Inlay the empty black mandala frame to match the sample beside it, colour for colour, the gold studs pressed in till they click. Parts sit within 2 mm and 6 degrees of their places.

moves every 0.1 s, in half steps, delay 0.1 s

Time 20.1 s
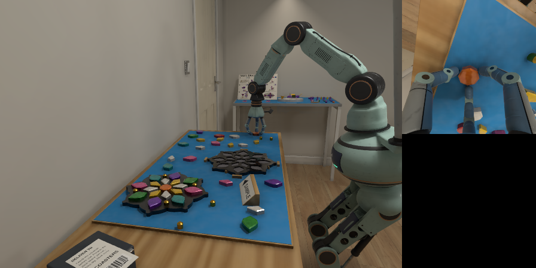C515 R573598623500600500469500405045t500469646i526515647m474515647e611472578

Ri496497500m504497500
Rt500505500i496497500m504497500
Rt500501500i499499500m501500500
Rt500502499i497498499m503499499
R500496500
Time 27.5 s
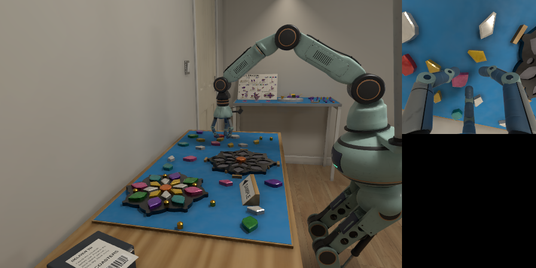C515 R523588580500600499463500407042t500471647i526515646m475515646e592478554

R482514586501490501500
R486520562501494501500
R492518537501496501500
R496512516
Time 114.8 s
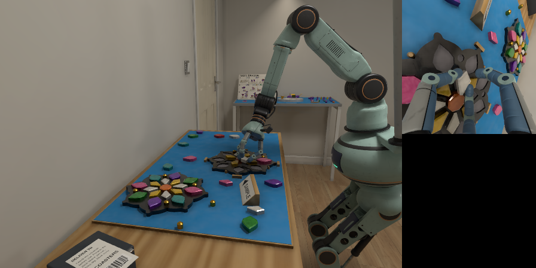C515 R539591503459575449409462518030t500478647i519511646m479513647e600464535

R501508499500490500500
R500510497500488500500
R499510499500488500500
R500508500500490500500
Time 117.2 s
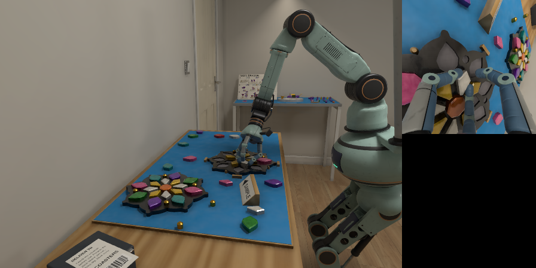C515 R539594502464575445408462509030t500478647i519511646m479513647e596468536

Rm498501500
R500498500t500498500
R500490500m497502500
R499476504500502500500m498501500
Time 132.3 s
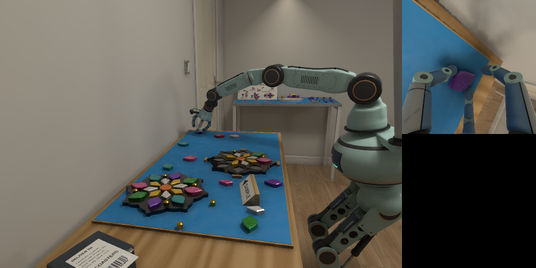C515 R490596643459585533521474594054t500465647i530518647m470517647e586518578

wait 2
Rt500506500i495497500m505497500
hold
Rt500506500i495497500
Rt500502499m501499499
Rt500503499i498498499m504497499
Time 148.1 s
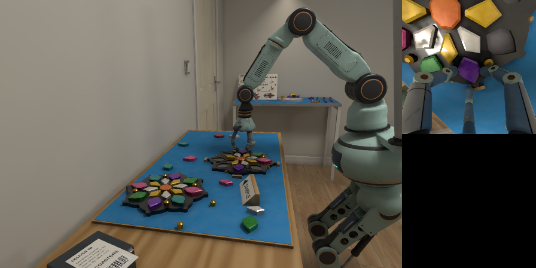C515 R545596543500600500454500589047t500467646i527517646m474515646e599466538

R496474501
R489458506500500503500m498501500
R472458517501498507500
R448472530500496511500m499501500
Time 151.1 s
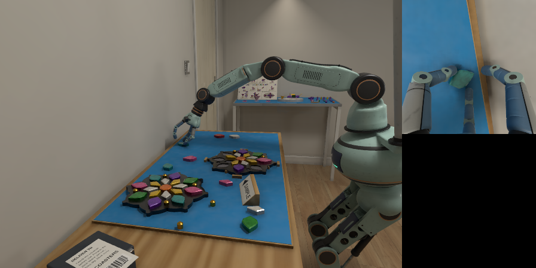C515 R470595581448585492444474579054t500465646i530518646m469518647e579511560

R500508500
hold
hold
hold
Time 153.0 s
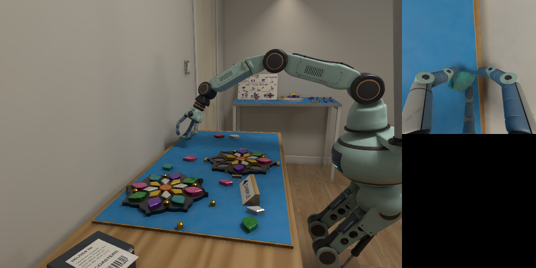C515 R475586575449585484433473569043t500469646i524514646m474516647e582499559

R582498415499430499500
R586500411499426499500
R583498411497428497500
R580498411497428497500
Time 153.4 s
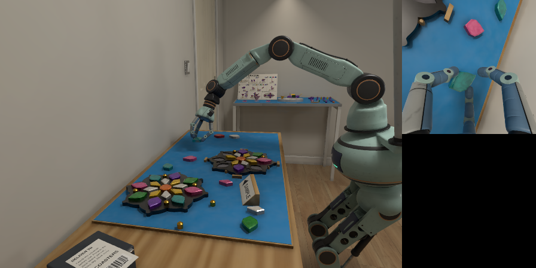C515 R493584556463585462408473528043t500469646i524514646m474516647e587487556

R583500411499428499500
R583500411499428499500
R582500409497428497500
R582502409499428496500
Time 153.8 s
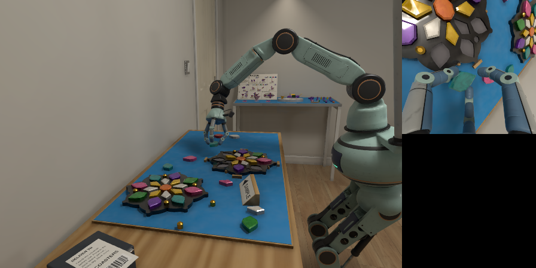C515 R512584537488585449407473477043t500469646i524514646m474516647e588481550

R583502408500428497500
R583500408499428499500
R582500409499428499500
R580500408500430497500
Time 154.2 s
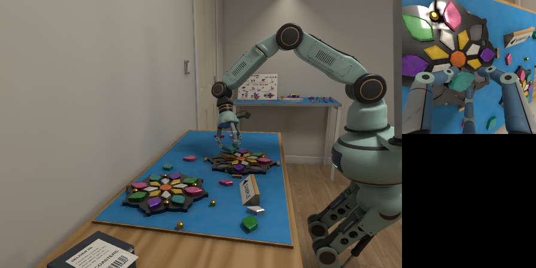C515 R531584517516585450431473432043t500469646i524514646m474516647e589478541

R576504412500434497500
R566512428499444499500
R545520452499460499500
R525530472500476500500
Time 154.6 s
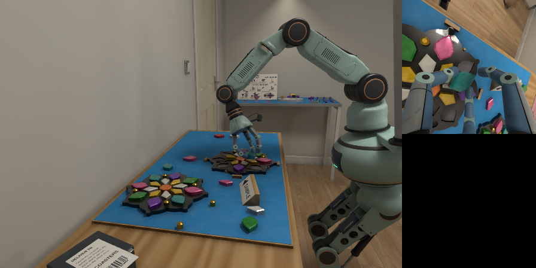C515 R548586499538585463470473408043t500469646i524514646m474516647e590476528

R510532487501490499500
R503520497
R500510500
hold
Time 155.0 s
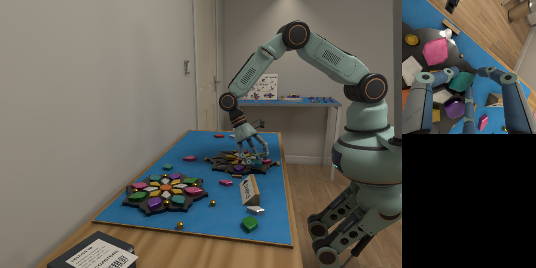C515 R552592495542585468480474405043t500469646i524514646m474516647e588479525

R500500500
hold
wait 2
R500504500
R501506501500502500500
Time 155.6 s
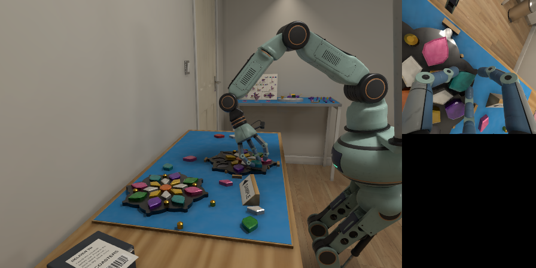C515 R552592495542585468480474406043t500469646i524514646m474516647e587479525

R501510501
R500512500
hold
hold
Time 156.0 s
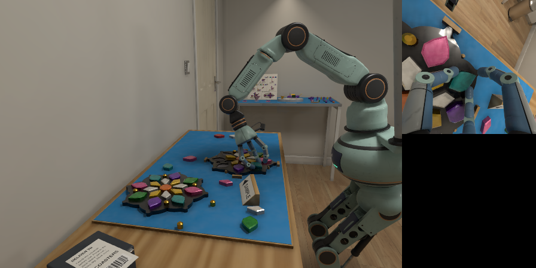C515 R552594495542585467479474406043t500469646i524514646m474516647e587480525

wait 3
R500502500t500501500m501498500
Rt500500501m501500500
Rt500498500i502501500m498501500
Rt500497500i503502500m497501500
R500496500
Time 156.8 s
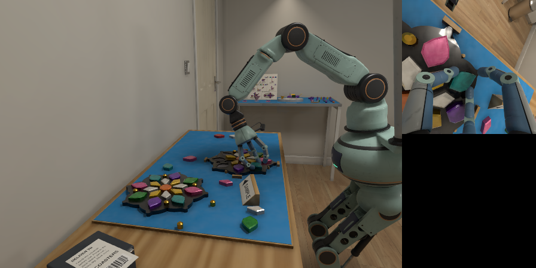C515 R552594495542585468479474406044t500469646i524514646m473517647e587480525

R500486500t500497500
R492468497503498503500t500499500i503501500
R476456493504498507500i503501500
R445464485511494514500i502501500
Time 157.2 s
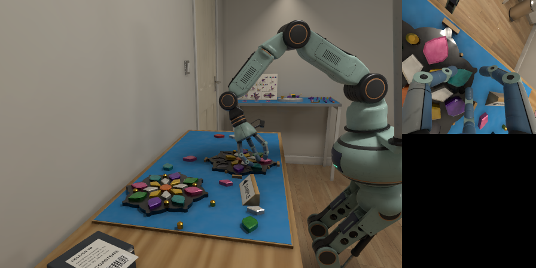C515 R551589495541586469481475405049t500467646i527516646m471517647e588478525

R416478476516490521500
R392490469520488528500
R378498466523486534500
R374500465523486537500
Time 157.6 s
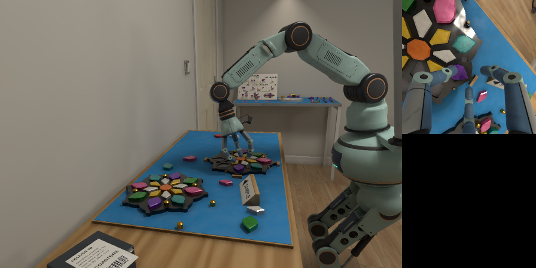C515 R530585490527595483491485402050t500467646i529516646m471517647e587480519

R383502468521486535500
R401502472517488531500
R429502478510492524500
R459502487507496516500
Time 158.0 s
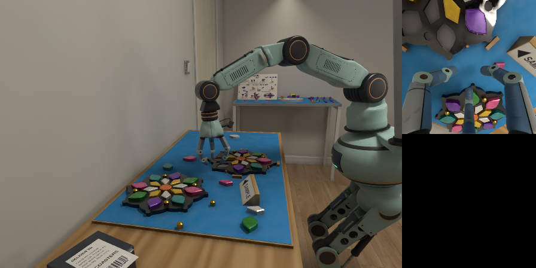C515 R507585484505600498503498400051t500467646i529516646m471517647e582493510

R482502496
hold
hold
hold
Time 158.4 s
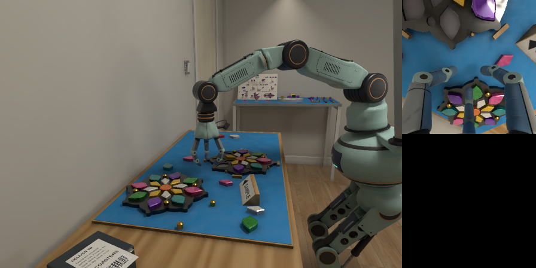C515 R503585483501600500504500400051t500467646i529516646m471517647e581497508

B500501500
B500503500
B500507500
B500512500
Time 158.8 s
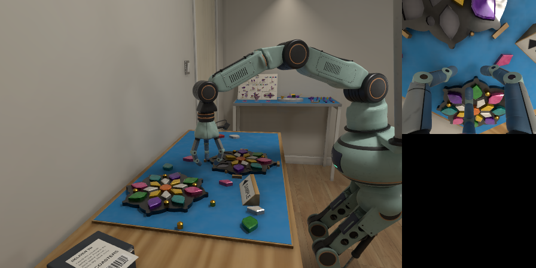C515 R503585482500600500504500400051t500467646i529516646m471517647e581496507

B500515500
B500519500
B501522500
B501524500
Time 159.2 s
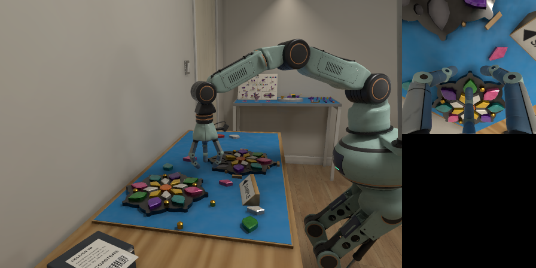C515 R501585475500600500504500400051t500467646i529516646m471517647e580496501

B501527500
B500531500
B500533500
B501535499
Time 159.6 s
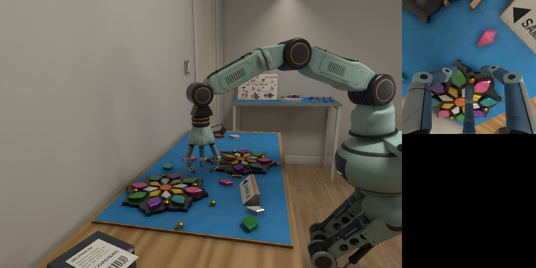C515 R498585463500600500504500400051t500467646i529516646m471517647e577496490

B501535499
B501537500
B501537500
B501538500
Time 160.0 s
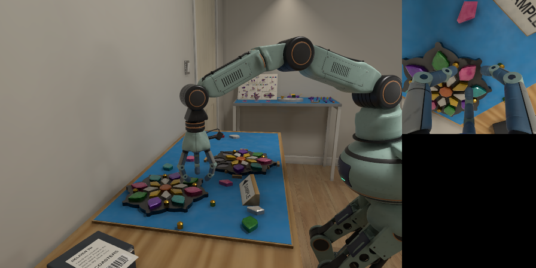C515 R494585447500600500504500400051t500467646i529516646m471517647e573496475

B501539500
B501538500
B501537500
B501536500
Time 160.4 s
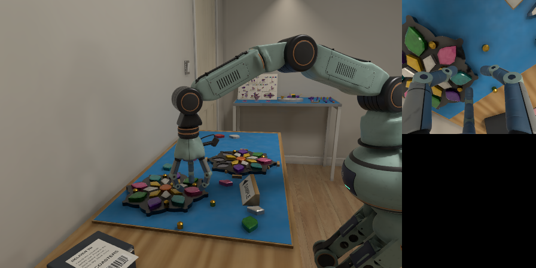C515 R490585431500600500504500400051t500467646i529516646m471517647e569496458

B500534500
B500532500
B501530500
B501527500
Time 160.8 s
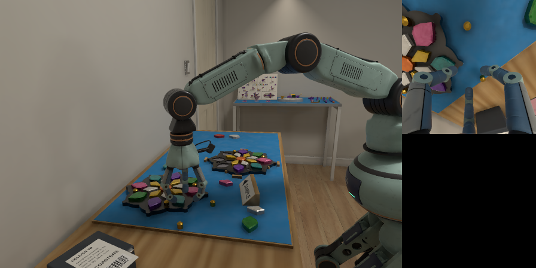C515 R486585417500600500504500400051t500467646i529516646m471517647e565496444

B501525500
B500521500
B500518500
B500515500
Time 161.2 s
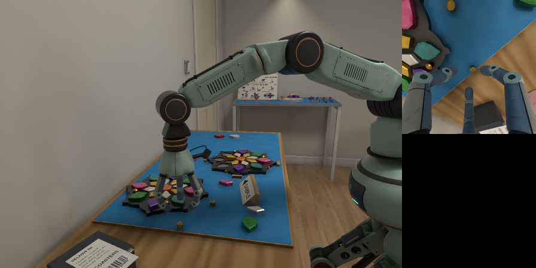C515 R483585406500600500504500400051t500467646i529516646m471517647e562496431

B501511500
B501507500
hold
hold
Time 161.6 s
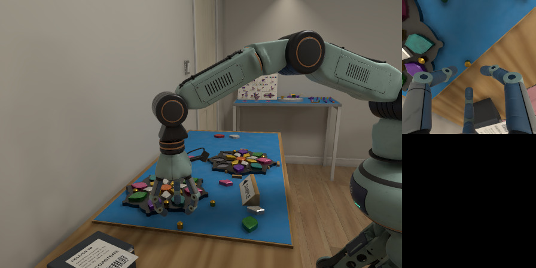C515 R482585402500600500504500400051t500467646i529516646m471517647e561496428

Rt500502500i499499500m502499500
R501500504t500511500i490495500m510494500
R504506507t500511500m510494500
R506514511t500511500i490494500m511494500
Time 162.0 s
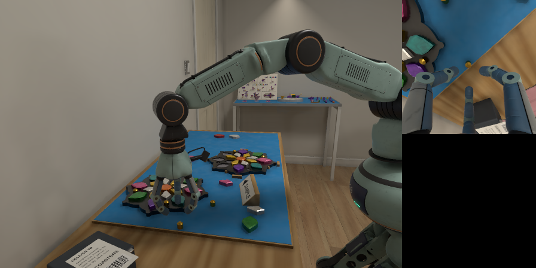C515 R483585403500600500504500400040t500472646i525514647m476514647e561496428

R507524513t500502500i497498499m503498499
R506530511t500505498i493496497m507496497
R504524507t500501500i499499500m502499500
R503514503t500504499i495497499m505497498
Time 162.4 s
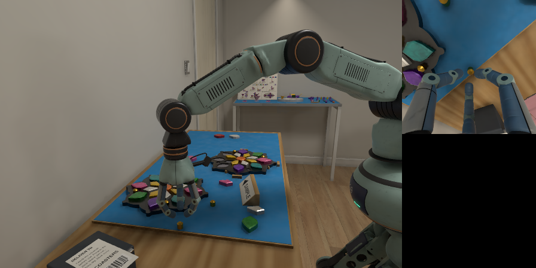C515 R484591406500600500504500400023t500480646i517510645m484509645e561496429

R500506500t500506498i493496497m507496497
Rt500499500i500500501m500499500
R500500500t500502500i498499500m502498500
Rt500497502i503502502m497502502
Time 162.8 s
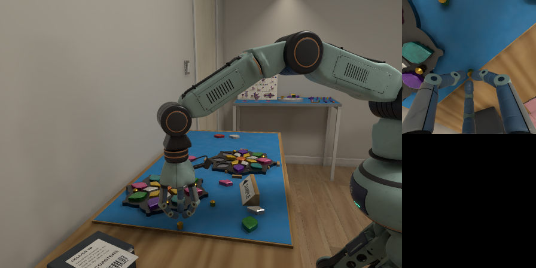C515 R484592406500600500504500400015t500483645i513507645m488507644e560496429

Rt500503499i497498498m503499499
Rt500499501i503502502m496502502
Rt500499501
Rm496502502
hold
R499504499
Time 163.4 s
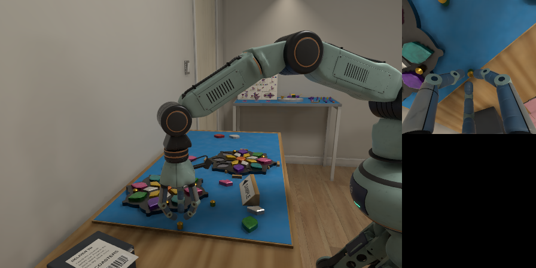C515 R484592406500600500504500400020t500482647i516509647m484509647e560496429

R499508496
R497512494
R497516494
R497520494
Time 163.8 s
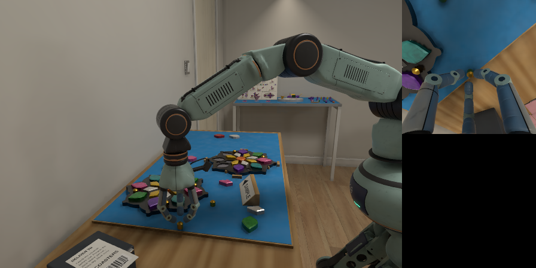C515 R484594405500600500504500400021t500482647i516509647m484509647e560498429

R499518496
R500514497
R501508499
R500504500
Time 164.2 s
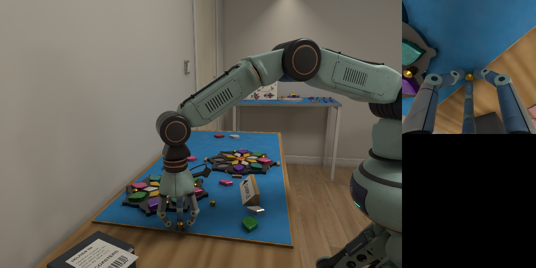C515 R483598404500600500504500400021t500482647i516509647m484509647e559501428

hold
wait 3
Rt500505500i495497500m505498500
hold
Rt500505500i495497500
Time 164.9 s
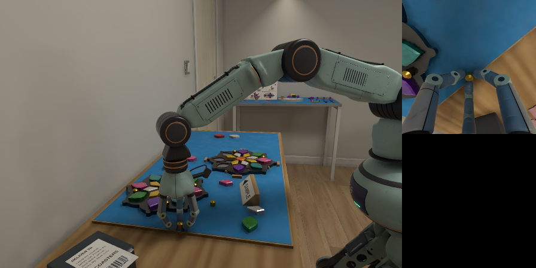C515 R483598404500600500504500400017t500484647i514508647m486508647e559501428

Rt500503500m505497500
Rt500503499i496497498m503498498
hold
R500498500
R500490500
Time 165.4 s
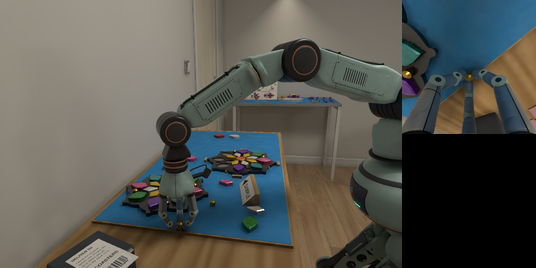C515 R483598404500600500504500400013t500486647i513507647m488507647e559501428

R503472503
R509454511
R521448532
R540460559500498500500
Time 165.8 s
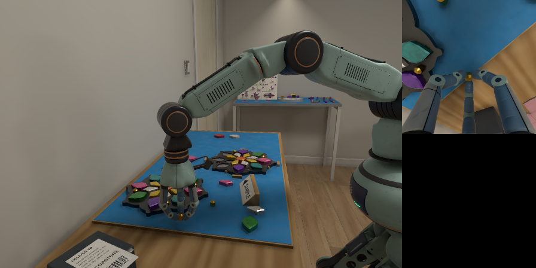C515 R486589408500600500504500400013t500486647i512507647m487507647e562492431

R554476582500496500500
R567490597500496500500
R571498604500496500500
R573498609500494497500
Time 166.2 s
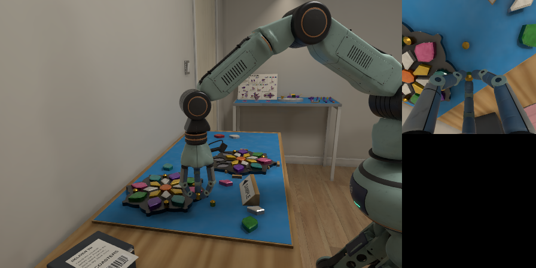C515 R497587425499600500506500400013t500486647i512507647m488507647e568479439

R574498610500494497500
R572498606501496499500
R575500609501496499500
R572500606501496499500
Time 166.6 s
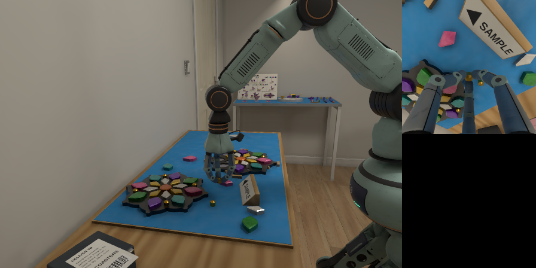C515 R515587453499600500511500401013t500486647i512507647m488507647e579465453

R571500607501496499500
R571498607501496499500
R571500604500494500500
R571504604
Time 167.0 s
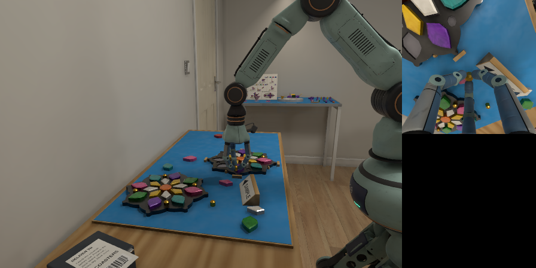C515 R529587474499600500514500401013t500486647i512507647m488507647e585460461

R563512590501496499500
R545518568
R531520545501498499500
R516514524
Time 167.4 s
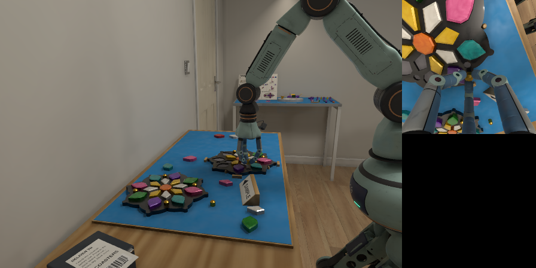C515 R541590492499600499516500401013t500486647i512507647m488507647e589458470

R504508507
R500504500501500499500
hold
R500500500
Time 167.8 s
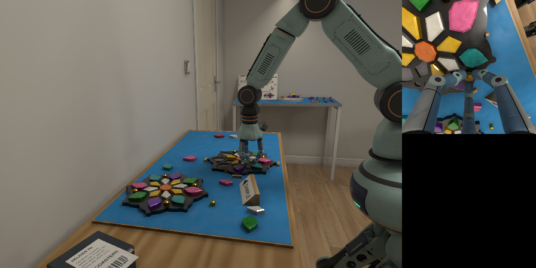C515 R542591493500600500517500401013t500486647i512507647m488507647e589459472

hold
hold
R497508497
R494516497
R496516499
